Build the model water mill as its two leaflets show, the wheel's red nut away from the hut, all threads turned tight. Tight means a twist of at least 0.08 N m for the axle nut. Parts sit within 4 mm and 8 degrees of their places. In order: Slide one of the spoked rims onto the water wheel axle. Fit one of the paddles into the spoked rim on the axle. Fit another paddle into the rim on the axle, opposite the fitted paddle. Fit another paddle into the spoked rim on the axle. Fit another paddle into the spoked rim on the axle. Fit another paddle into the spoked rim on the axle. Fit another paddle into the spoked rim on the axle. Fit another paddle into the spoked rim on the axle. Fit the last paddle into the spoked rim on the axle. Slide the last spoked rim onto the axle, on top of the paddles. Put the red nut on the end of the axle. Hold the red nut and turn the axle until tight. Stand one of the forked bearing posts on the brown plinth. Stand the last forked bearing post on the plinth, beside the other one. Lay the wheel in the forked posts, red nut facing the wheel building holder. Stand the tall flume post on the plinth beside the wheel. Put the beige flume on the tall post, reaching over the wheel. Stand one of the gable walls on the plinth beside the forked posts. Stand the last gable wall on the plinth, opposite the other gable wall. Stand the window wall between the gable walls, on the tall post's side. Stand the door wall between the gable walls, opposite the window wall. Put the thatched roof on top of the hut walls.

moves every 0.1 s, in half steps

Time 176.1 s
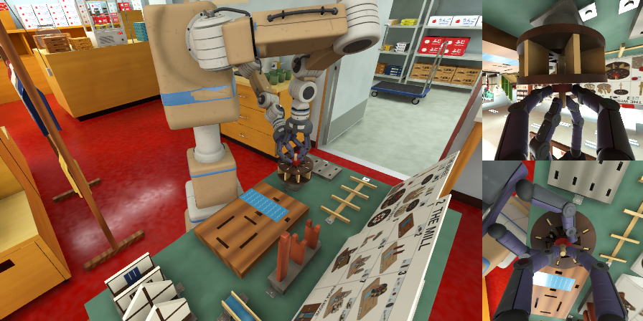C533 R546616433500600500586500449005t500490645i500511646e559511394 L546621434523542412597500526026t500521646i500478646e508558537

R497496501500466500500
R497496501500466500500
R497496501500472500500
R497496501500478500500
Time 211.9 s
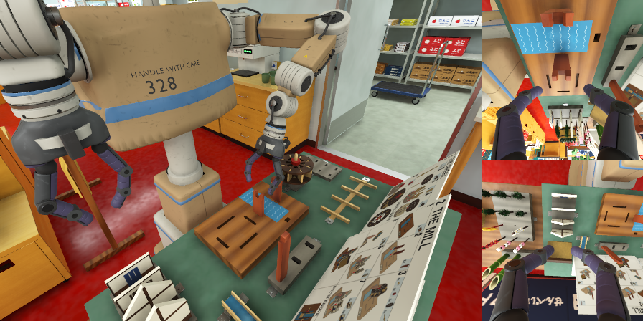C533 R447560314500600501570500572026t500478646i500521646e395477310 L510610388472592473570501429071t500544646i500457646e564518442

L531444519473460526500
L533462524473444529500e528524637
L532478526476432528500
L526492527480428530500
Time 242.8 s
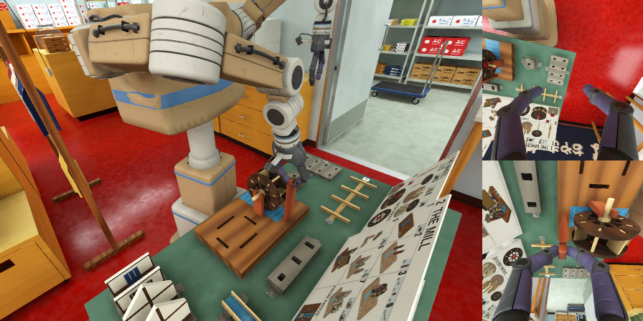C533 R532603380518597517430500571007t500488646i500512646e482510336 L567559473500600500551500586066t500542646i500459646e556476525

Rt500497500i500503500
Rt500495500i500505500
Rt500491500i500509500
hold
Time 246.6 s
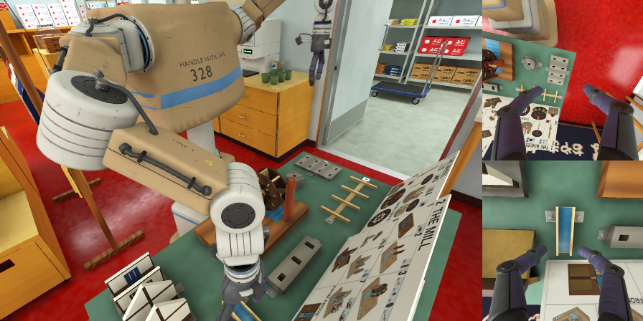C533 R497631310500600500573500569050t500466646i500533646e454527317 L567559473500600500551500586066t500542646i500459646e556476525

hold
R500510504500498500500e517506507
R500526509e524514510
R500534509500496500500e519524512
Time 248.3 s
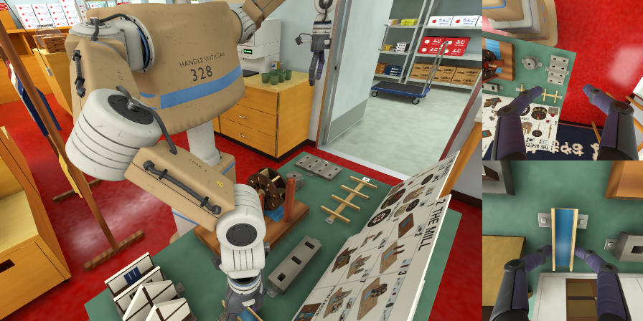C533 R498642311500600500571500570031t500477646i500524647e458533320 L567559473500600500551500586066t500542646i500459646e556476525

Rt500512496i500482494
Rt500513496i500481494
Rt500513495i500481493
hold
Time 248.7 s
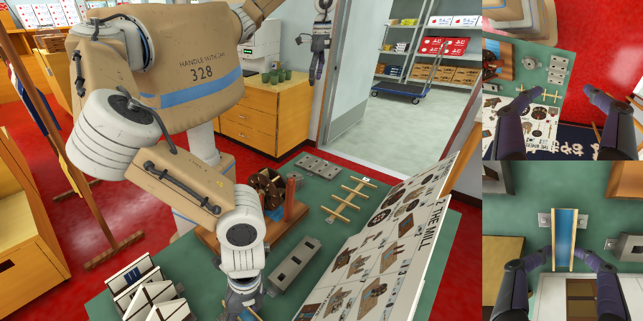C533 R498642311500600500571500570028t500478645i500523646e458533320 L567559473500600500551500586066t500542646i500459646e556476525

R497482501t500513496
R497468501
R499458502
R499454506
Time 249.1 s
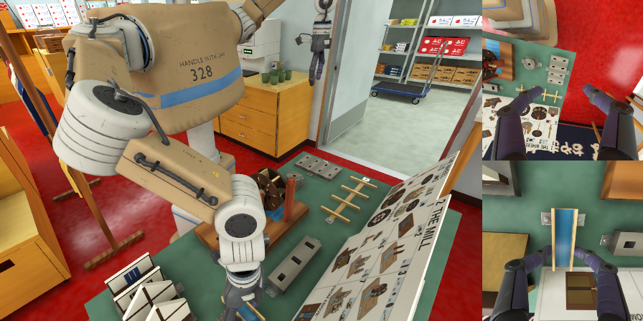C533 R498636311501600500571500570029t500478646i500523646e457530319 L567559473500600500551500586066t500542646i500459646e556476525

R509434518
R515416535
R527410560
R534412581e528454510
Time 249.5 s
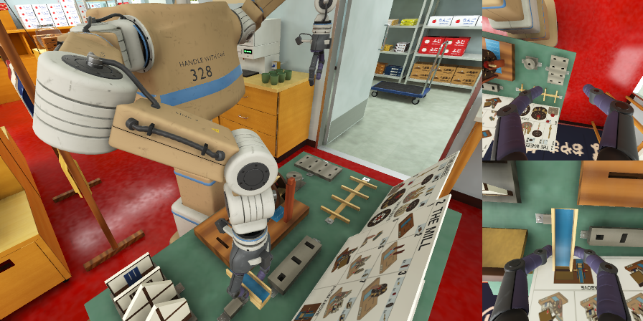C533 R502619320501600500571500570028t500478646i500523646e456521317 L567559473500600500551500586066t500542646i500459646e556476525

R536416596e540454519
R533416601e544458523
R528420601e551452532
R529420604e555444538
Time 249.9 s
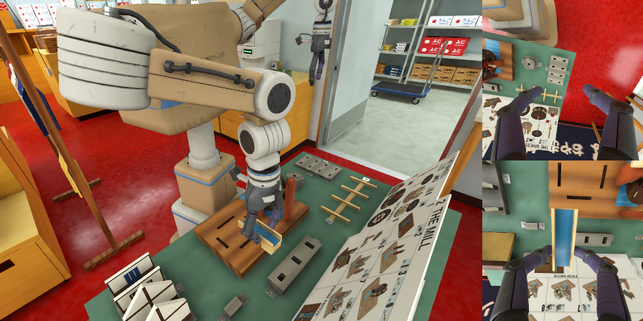C533 R510603340501600499571500570028t500478646i500523646e463512321 L567559473500600500551500586066t500542646i500459646e556476525

R530422606e558432549
R526428609e560436559
R528434610e557444564
R530446611e558452574
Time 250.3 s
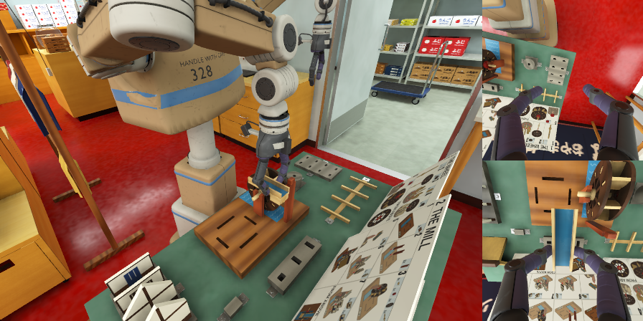C533 R517589363501600499571500570028t500478646i500523646e475498332 L567559473500600500551500586066t500542646i500459646e556476525

R528468601e555472572
R525490581e545492560
R515510549
R503518520
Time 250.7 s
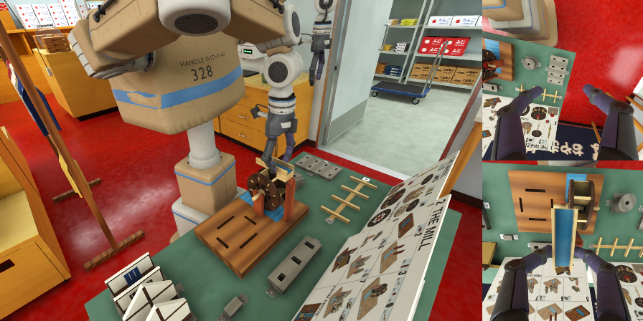C533 R522588377500600499571501570028t500478646i500523646e485495344 L567559473500600500551500586066t500542646i500459646e556476525

R496516503
R496506498
hold
R497498501
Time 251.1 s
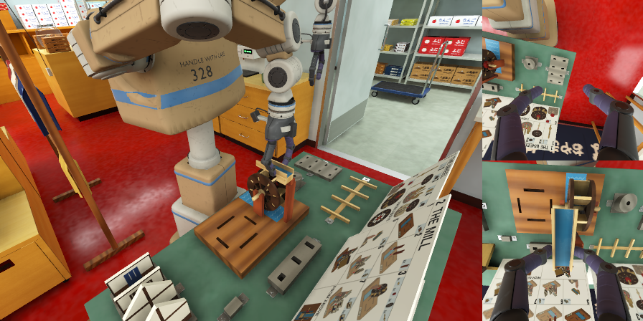C533 R521590377500600500571500570028t500478646i500523646e485497344 L567559473500600500551500586066t500542646i500459646e556476525

hold
hold
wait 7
R495500497
hold
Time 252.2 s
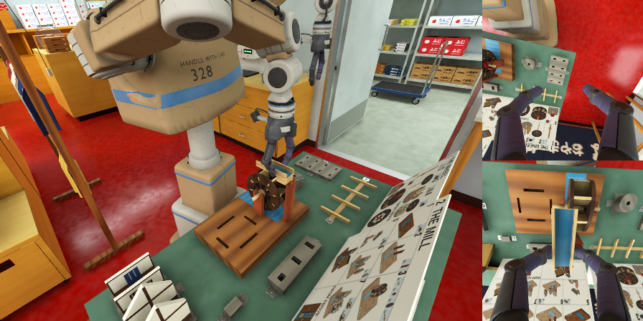C533 R521590377500600500571500570028t500478646i500523646e485497344 L567559473500600500551500586066t500542646i500459646e556476525

hold
hold
R512498515502500501500
R527502530
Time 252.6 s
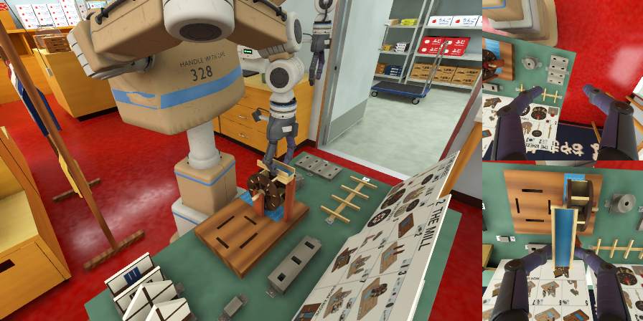C533 R523590379500600501571500570028t500478646i500523646e486497345 L567559473500600500551500586066t500542646i500459646e556476525

R531510532502502501500
R524516524
R510514512
R499508502
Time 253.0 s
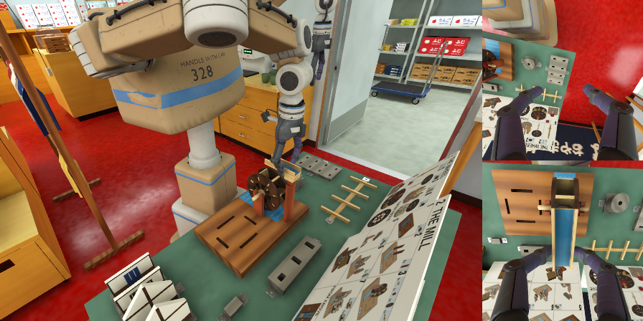C533 R528593383499600501572500570028t500478646i500523646e491500351 L567559473500600500551500586066t500542646i500459646e556476525

R496506498
R496506498
R496506500
R496506500
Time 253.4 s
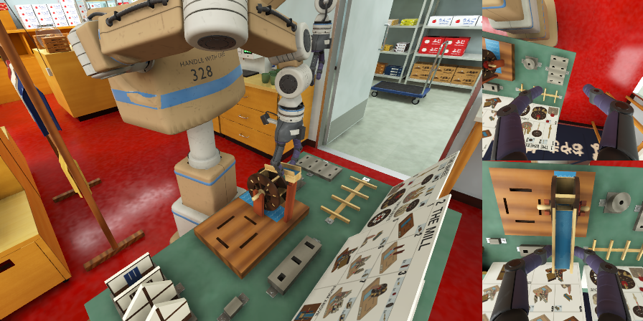C533 R528595383499600501572500570028t500478646i500523646e491501351 L567559473500600500551500586066t500542646i500459646e556476525

R496506498
R498502499
hold
hold
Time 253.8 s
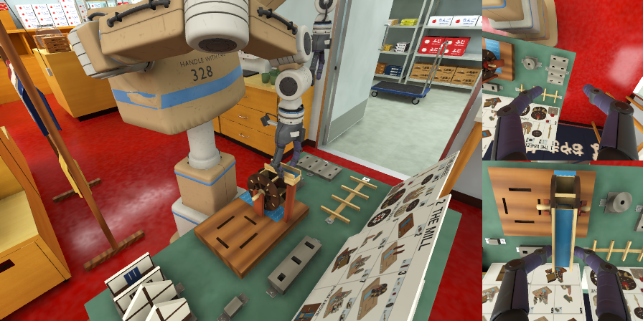C533 R528596383499600501572500570028t500478646i500523646e491502351 L567559473500600500551500586066t500542646i500459646e556476525

hold
hold
hold
R496502500
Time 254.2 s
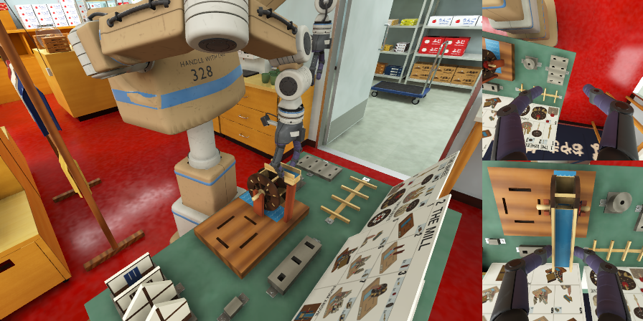C533 R528596383499600501572500570028t500478646i500523646e491502351 L567559473500600500551500586066t500542646i500459646e556476525

R495508502
R495508502
R496506503502500501500
hold
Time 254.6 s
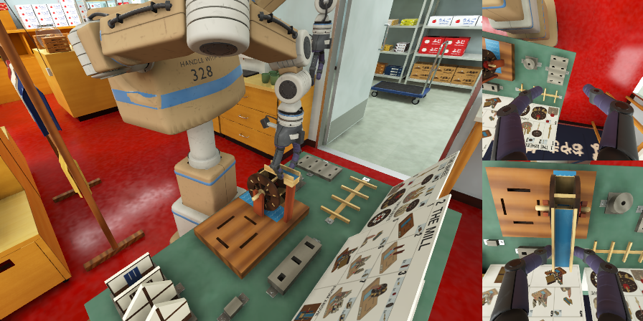C533 R528598384499600502572500570028t500478646i500522646e491504351 L567559473500600500551500586066t500542646i500459646e556476525

R496500500t500510497i500486496
Rt500503499i500495499
Rt500499500i500501500
Rt500497500i500502500
Rt500495500i500504500
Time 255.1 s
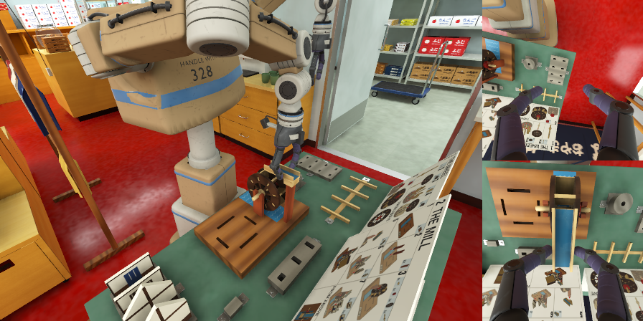C533 R528598384499600502572500570033t500475646i500525646e491504351 L567559473500600500551500586066t500542646i500459646e556476525

Rt500489500i500510500
Rt500492500i500508500
Ri500505500
R496494500i500501500
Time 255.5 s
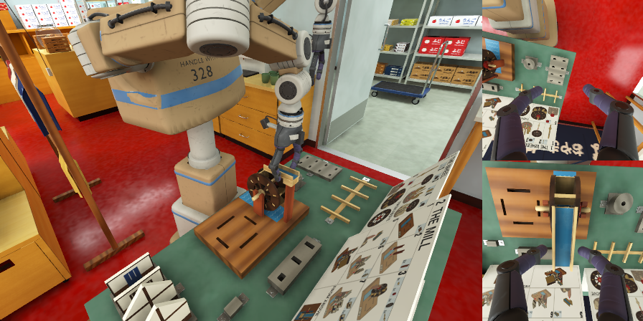C533 R528598384499600502572500570050t500467646i500533646e491504351 L567559473500600500551500586066t500542646i500459646e556476525

R496478500
R496460498t500506500i500494500
R496452495t500512500i500488500
R495456488t500512500i500488500
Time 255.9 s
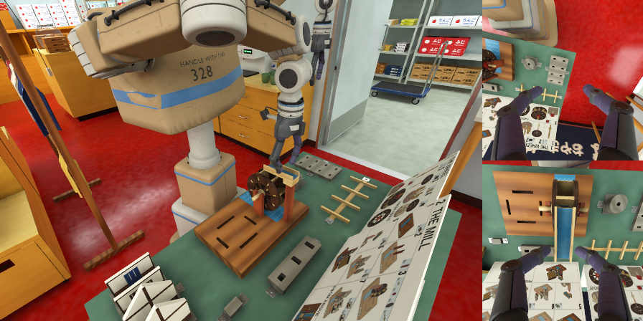C533 R527590383499600502572499570034t500475646i500525646e490500350 L567559473500600500551500586066t500542646i500459646e556476525

R490464468t500503499i500495499
R483476441499500502500t500502500i500497500e474478468
R479490415t500505499i500494499
R477500398t500502501i500498501
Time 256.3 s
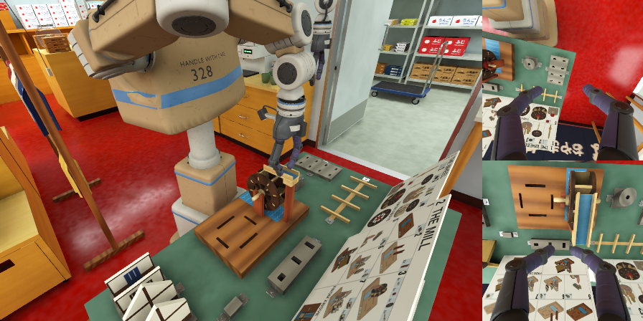C533 R524587370498600502572500570022t500481645i500519646e484496343 L567559473500600500551500586066t500542646i500459646e556476525

R476506395t500504499i500494498
R476508399t500499501i500501501
R479506424t500499500
R484502444i500503501
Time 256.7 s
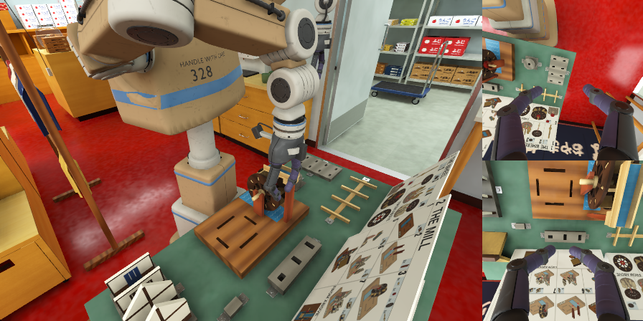C533 R520589351498600502572500570022t500480646i500519647e475497333 L567559473500600500551500586066t500542646i500459646e556476525

R492498473499500497500t500499500
R496498491
hold
hold
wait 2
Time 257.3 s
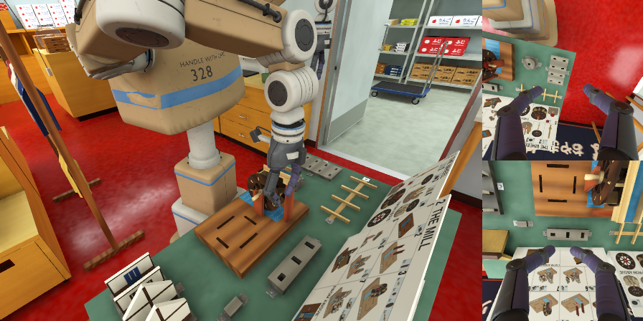C533 R520589349499600502572499570024t500480646i500520647e473497331 L567559473500600500551500586066t500542646i500459646e556476525

hold
hold
R499498502
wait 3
B500501497
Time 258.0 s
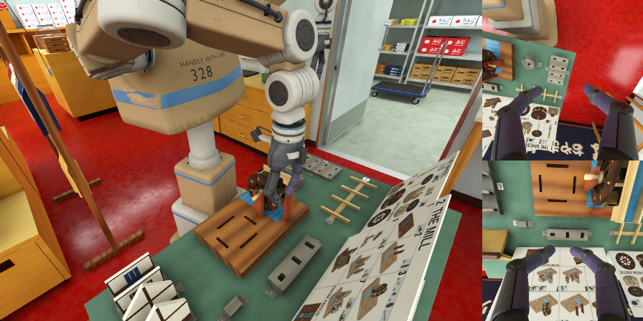C533 R520589349499600502572499570024t500480646i500520647e473497331 L567559473500600500551500586066t500542646i500459646e556476525

B500502487
B500504473
B500506459
B500508445
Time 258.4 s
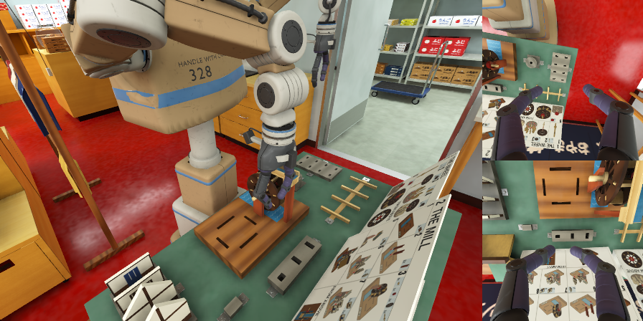C533 R514589346500600502576499564024t500480646i500520647e466497332 L569559467500600500557500582066t500542646i500459646e562476519

B500510435
B500511429
R496496503 B500511426
B500511424
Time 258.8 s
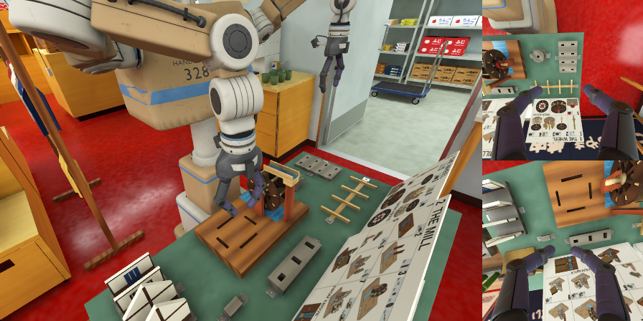C533 R495589341500600502588499548024t500480646i500520647e445497336 L573559448500600500572500569066t500542646i500459646e577476501

B500510428
B499510433
B499509442
B500507455
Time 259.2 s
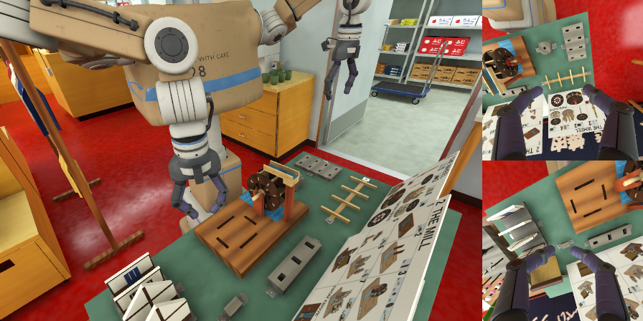C533 R476589340500600502595499530024t500480646i500520647e426497344 L573559430500600500584500554066t500542646i500459646e587476481

B500504468
B500502484
hold
hold
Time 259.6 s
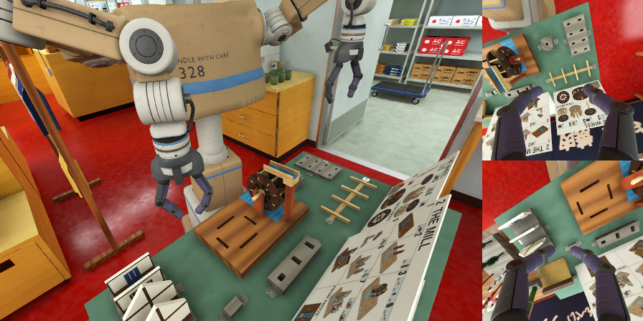C533 R470589340500600502597499524024t500480646i500520647e420497348 L573559424500600500587500549066t500542646i500459646e589476474

hold
R482502486496516503500 B500500500
R467508469491534504500
R449516451485560508500
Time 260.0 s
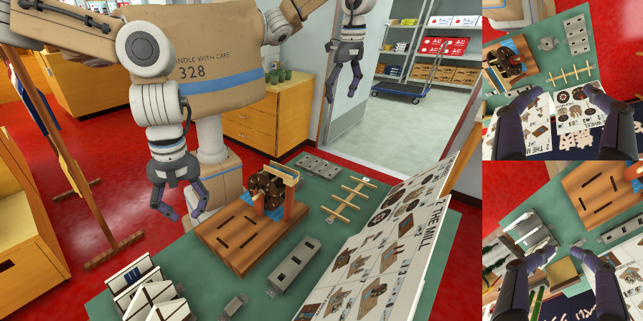C533 R467590337499600499599501513024t500480646i500520647e419498347 L573559424500600500587500548066t500542646i500459646e589476474

R440520439479578509500
R433528433475588509500
R432532432470588509500
R436538437470580509500e509530496
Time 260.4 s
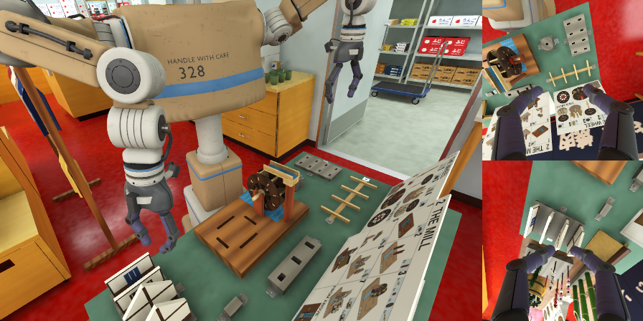C533 R453596323487598487589505454024t500480646i500520647e416503345 L573559424500600500587500549066t500542646i500459646e589476474

R447540450473564508500e517532498
R467540469479540505500e517534498
R484536487490518502500e514530499
R496520500496504500500
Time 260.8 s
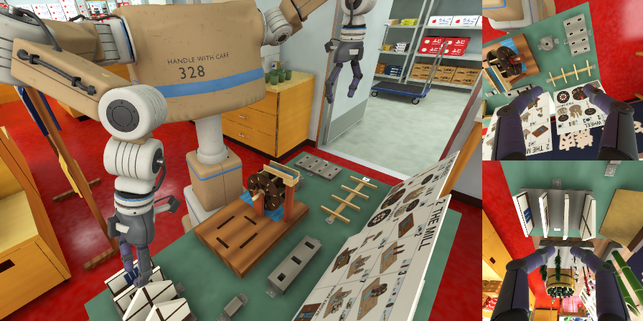C533 R446604315478595479569501428024t500480646i500520647e419509345 L573559424500600500587500549066t500542646i500459646e589476474

R496506503
R498500504
hold
hold
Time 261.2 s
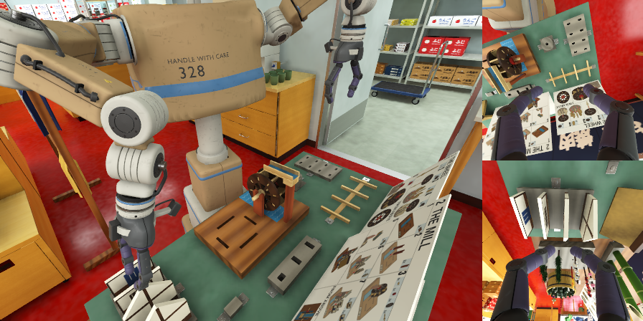C533 R445605315478595478569500428024t500480646i500520647e419510345 L573559424500600500587500549066t500542646i500459646e589476474

R499498502
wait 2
R504512502
R506528501500498500500
R506538501
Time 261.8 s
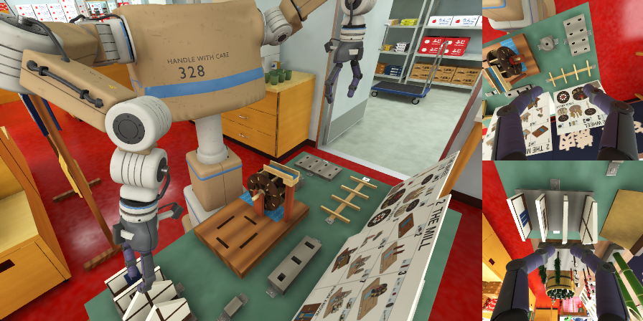C533 R446608315478595479570500428024t500480646i500520647e420512345 L573559424500600500587500549066t500542646i500459646e589476474

R504542500500498500500
R504540502
R499534502t500505500i500495500
R496518503
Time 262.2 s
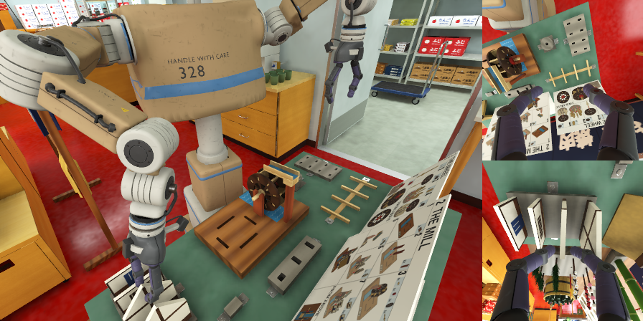C533 R447617315478595479570500429022t500481646i500519647e423518345 L573559424500600500587500549066t500542646i500459646e589476474

R496506503t500505500i500495500
Rt500505500i500495500
Rt500505500i500495500
R499496502t500505500i500495500
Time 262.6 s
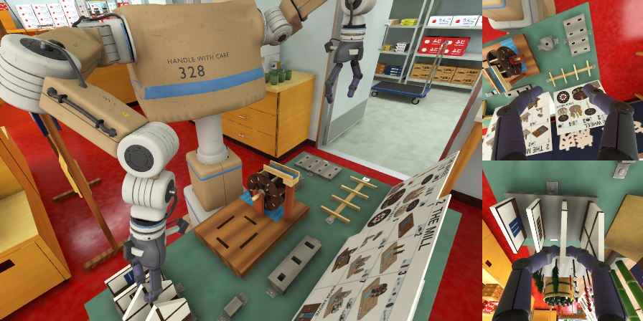C533 R447618315478595478570500429008t500488646i500513647e423519345 L573559424500600500587500549066t500542646i500459646e589476474

Rt500505500i500495500
Rt500501499i500498499
Rt500506497i500489495
Rt500512494i500481490
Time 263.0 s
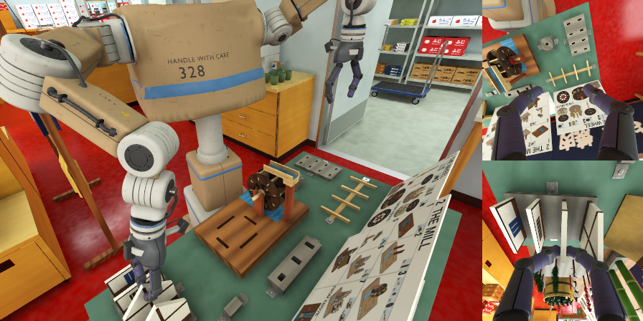C533 R447618315478595478570500429004t500490646i500511647e423519345 L573559424500600500587500549066t500542646i500459646e589476474

Rt500516492i500477488
hold
R498494504
R499482502
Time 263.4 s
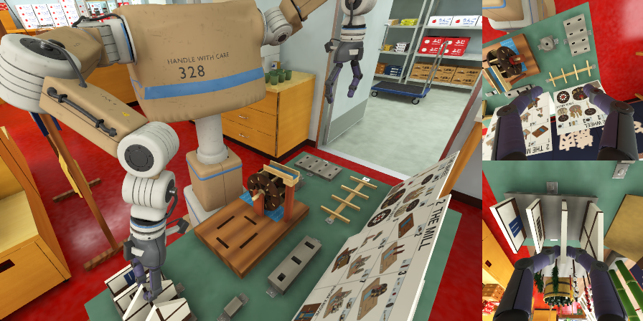C533 R447618315478595478570500429002t500491645i500510646e423519345 L573559424500600500587500549066t500542646i500459646e589476474

R499468502
R498460504
R503456508500498500500
R516456529503492499500e505466503
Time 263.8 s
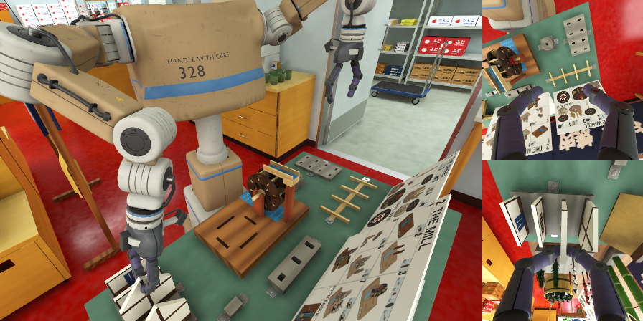C533 R448611315478595478571500429002t500491645i500510646e421514345 L573559424500600500587500549066t500542646i500459646e589476474

R535458554503484499500
R555466581505468498500
R570474595508454497500
R578480605511440497500
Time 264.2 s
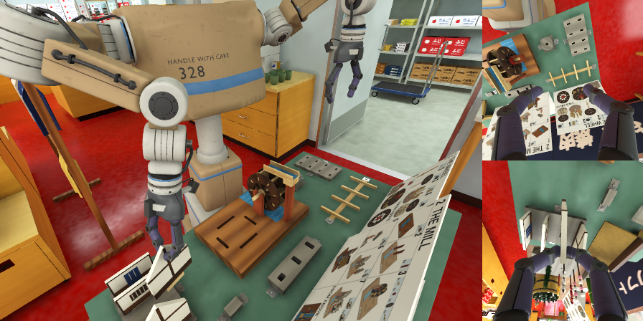C533 R459604330485596477584501446002t500491645i500510646e425509346 L573559424500600500587500549066t500542646i500459646e589476474

R578484605511432497500e548486516
R579486603509426496500e551484520
R580486601505422494500e551486523
R579486603503418495500e554490526
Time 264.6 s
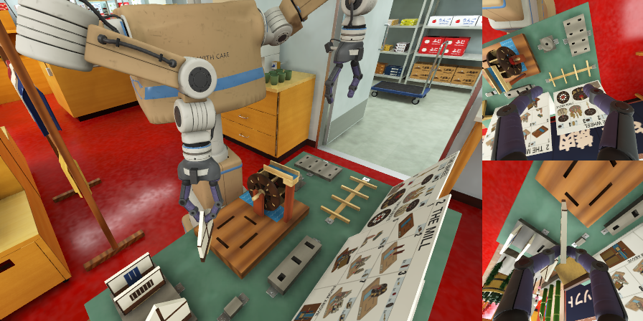C533 R476602351499598478600500496002t500491645i500510646e435505350 L573560424500600500587500549066t500542646i500459646e589476474

R580486601498416495500e560492532
R579494603494416495500e569494541
R576500601491422495500e571500546
R565512591491438495500
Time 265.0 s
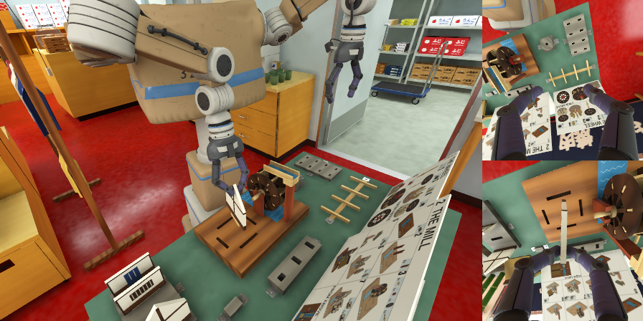C533 R494601371515596478585499552002t500491645i500510646e450504358 L573559424500600500587500549066t500542646i500459646e589476474

R549524574491456495500
R526530545495476497500
R507528517
R498516504
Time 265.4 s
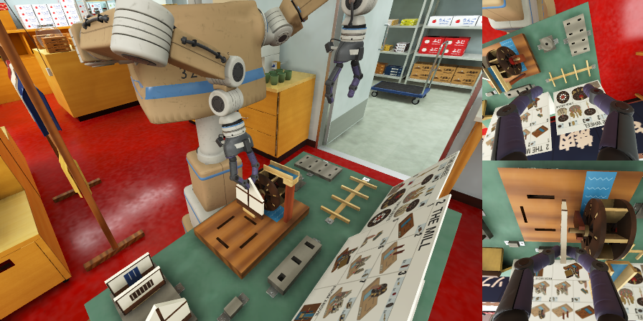C533 R502606382521595478572500569002t500491645i500510646e458509365 L573559424500600500587500549066t500542646i500459646e589476474

R496506500
hold
R497498501
hold
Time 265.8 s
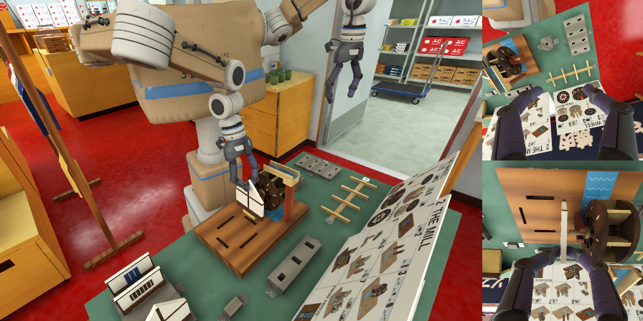C533 R502608382521595478572500569002t500491645i500510646e458510365 L573559424500600500587500549066t500542646i500459646e589476474

hold
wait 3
R496496500
hold
hold
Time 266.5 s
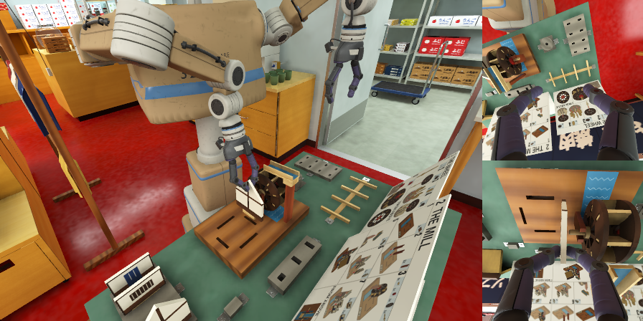C533 R502608381521595478573500569002t500491645i500510646e458510364 L573559424500600500587500549066t500542646i500459646e589476474

hold
R495510497501496498500
R497520494502494496500
R496516495
